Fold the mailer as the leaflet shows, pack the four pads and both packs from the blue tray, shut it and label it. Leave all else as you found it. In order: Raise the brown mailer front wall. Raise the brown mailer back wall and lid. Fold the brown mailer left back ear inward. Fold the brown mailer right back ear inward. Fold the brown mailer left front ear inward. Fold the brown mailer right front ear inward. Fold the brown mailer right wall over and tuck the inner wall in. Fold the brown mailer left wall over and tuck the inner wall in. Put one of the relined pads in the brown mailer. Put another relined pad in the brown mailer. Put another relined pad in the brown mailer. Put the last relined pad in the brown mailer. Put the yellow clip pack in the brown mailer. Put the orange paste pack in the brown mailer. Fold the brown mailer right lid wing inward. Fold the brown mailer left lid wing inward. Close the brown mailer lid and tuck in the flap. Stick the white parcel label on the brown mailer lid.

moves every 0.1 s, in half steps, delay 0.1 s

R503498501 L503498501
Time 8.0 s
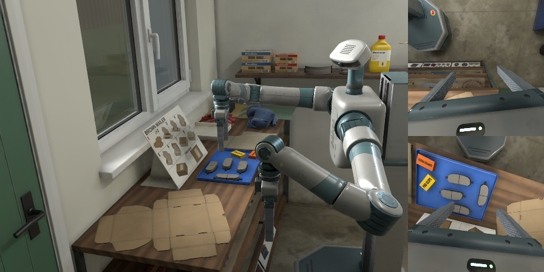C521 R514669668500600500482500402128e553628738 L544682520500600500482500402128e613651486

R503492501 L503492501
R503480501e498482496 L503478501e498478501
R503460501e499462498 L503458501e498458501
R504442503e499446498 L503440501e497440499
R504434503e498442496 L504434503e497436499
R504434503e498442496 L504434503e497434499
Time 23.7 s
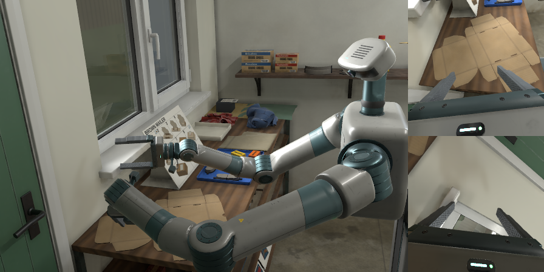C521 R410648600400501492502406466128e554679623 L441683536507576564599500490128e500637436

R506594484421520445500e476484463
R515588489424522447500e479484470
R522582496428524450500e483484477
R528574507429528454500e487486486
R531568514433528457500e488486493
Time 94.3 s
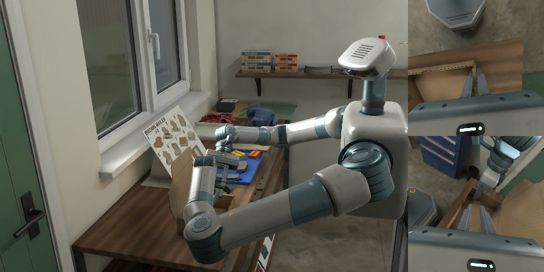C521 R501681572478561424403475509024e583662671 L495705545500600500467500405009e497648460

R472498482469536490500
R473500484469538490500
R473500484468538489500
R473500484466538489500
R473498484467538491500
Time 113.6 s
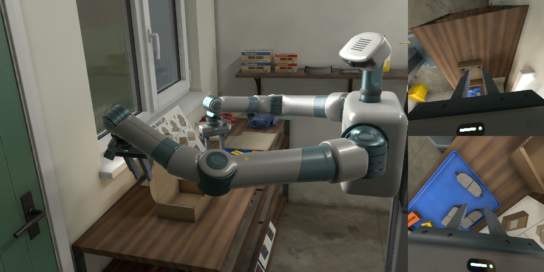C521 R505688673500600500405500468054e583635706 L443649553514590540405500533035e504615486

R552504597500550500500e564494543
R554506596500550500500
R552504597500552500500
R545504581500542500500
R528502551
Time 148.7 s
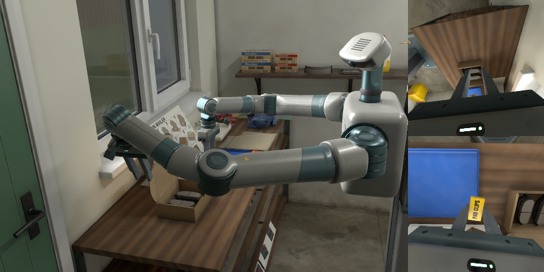C521 R497686654500600500458500409038e572631697 L443649553514591540405500532035e504615486

R437498371499482503500
R438498370501486502500
R440500369501490502500
R442502368e429490379
R441502366e436488373
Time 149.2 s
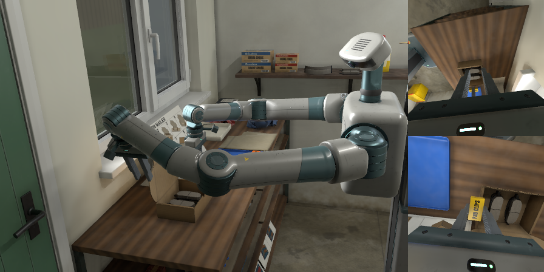C521 R483686628501600500467500406038e555631676 L443649553514591540405500532035e504615486

R442502368e443484370
R442502368
R444504367
R455502391
R472500431
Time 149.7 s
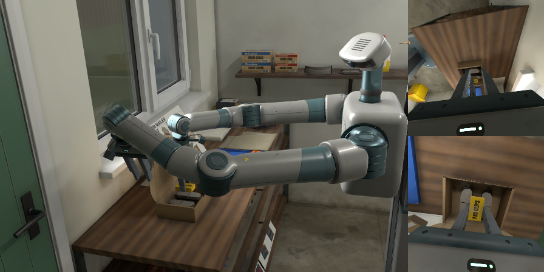C521 R471687600501600500468500405038e543628649 L443649552514591540405500532035e504615486

R489498472
hold
hold
hold
hold
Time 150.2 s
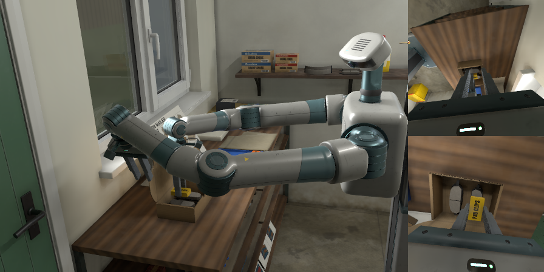C521 R468687595500600500468500405038e541627639 L443649553514591540405500533035e504615486

hold
hold
R504498505
hold
R504498503
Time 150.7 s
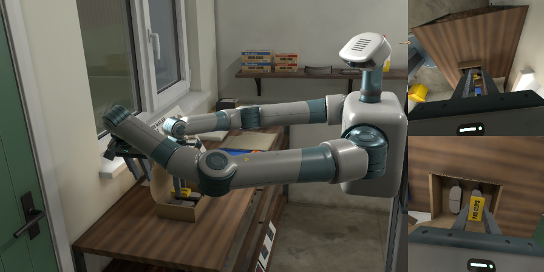C521 R468687594500600500468500405038e541627639 L443649552514590540405500532035e504615486

hold
hold
R505528502
R505554502
R505564502
R504550503
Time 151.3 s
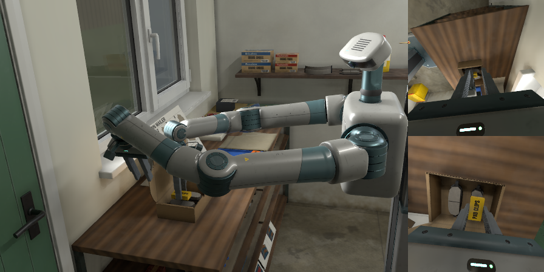C521 R469692595500600500468500405038e541629640 L443649552514590540405500532035e504615486

R503526501
hold
hold
hold
hold
R503500501500502500516
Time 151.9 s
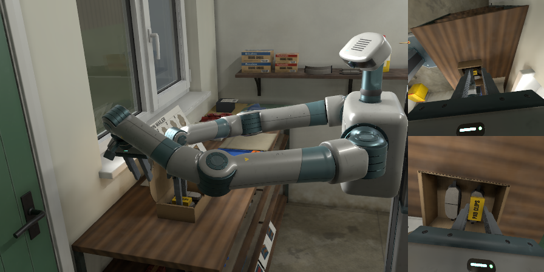C521 R469697595500600500468500405038e542633639 L443649552514590540405500532035e504615486

hold
hold
hold
R505474506501498502500
R509434514
R519416540500494500500e505456544
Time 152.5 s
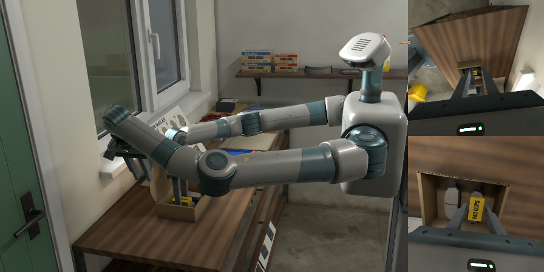C521 R469697595500600500467500406054e542633639 L443649552514590540405500533035e504615486

R535432574500488500500
R549462608499484498500
R555486626499482498500
R558494632499480498500
R558498632499480498500e553510617
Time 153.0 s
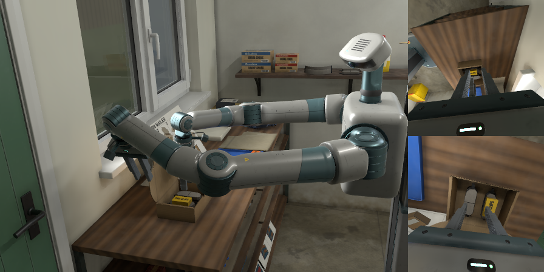C521 R475686609499600500474500403054e546629657 L443649553514590540405500533035e504615486

R562500630500478500500e559504616
R565500628500474500500
R574502624500468500500
R583502620499462498500
R588504616501458497500
